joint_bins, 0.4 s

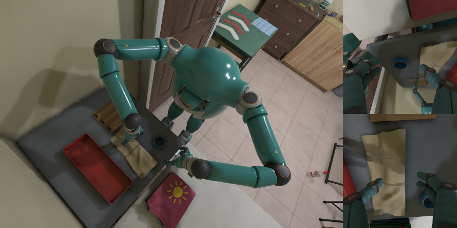R joints 117 56 -105 105 102 -64 -105, 465 -131 65, -3 0 -100, -99 12 3, 72, tips 0 -45 145, 12 44 146, -12 44 146. L joints 93 67 -74 110 -65 65 32, 418 94 107, -21 -45 -87, 91 -41 -1, 86, tips 0 52 146, 12 -51 147, -12 -50 147. Torso joints 437. Base. Camera 692 68 924, -49 -13 -86, -56 81 20

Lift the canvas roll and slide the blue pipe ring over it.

122 124 128 122 126 131 129 147 128 128 128 128 128 128 128 128 128 128 128 128 128 128 128 128 173 128 128 128 128 128 128 128 128 128 128 128 128 128
